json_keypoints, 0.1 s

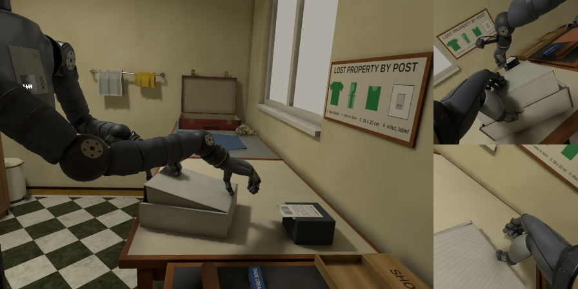R 686 78 100, 18 18 -97, 95 21 21, 45, tips 15 17 124, 21 77 125, 4 77 125, -13 78 122, -28 79 110. L 435 133 112, 39 -27 -88, -87 20 -45, 77, tips 15 -2 125, 21 -94 126, 4 -94 126, -12 -94 121, -27 -92 108. Base. Camera 557 -754 442, 5 97 -23, 100 -4 5
{"right": {"points": [665.3, 56.5, 216.0, 655.2, 71.4, 92.9, 717.5, 85.0, 106.8], "thumb": [15.2, 16.7, 124.0], "index": [20.8, 77.0, 125.5], "middle": [3.9, 77.0, 125.0], "ring": [-12.5, 77.8, 121.8], "little": [-27.8, 79.5, 109.5]}, "left": {"points": [388.0, 165.1, 217.3, 392.4, 142.6, 89.9, 477.3, 123.2, 133.3], "thumb": [15.0, -1.6, 124.6], "index": [20.9, -93.6, 125.7], "middle": [4.3, -94.3, 125.6], "ring": [-12.3, -93.9, 121.3], "little": [-27.1, -92.5, 108.0]}, "base": [0.0, 0.0, 0.000]}

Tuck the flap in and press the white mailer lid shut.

{"right": {"points": [663.5, 57.6, 205.7, 647.5, 70.9, 81.3, 721.8, 86.9, 97.7], "thumb": [17.2, 4.6, 124.9], "index": [20.8, 77.2, 125.5], "middle": [3.9, 77.1, 125.4], "ring": [-12.6, 77.3, 121.8], "little": [-27.7, 79.3, 109.5]}, "left": {"points": [387.9, 165.2, 215.1, 391.7, 142.7, 87.6, 477.1, 123.3, 131.0], "thumb": [15.0, -1.2, 124.6], "index": [20.9, -93.8, 125.7], "middle": [4.3, -93.1, 125.6], "ring": [-12.2, -93.2, 122.0], "little": [-27.6, -94.5, 106.8]}, "base": [0.0, 0.0, 0.001]}
